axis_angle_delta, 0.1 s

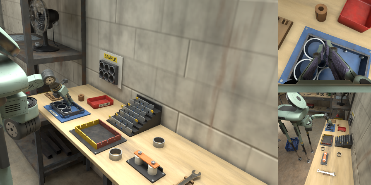R 600 309 39, 55 15 -82, 34 -94 6, 5. Camera -44 -997 697, 65 67 -37, 74 -67 7

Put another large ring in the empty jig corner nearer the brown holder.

position: 0.0 0.0 -0.1; gripper: 2.0
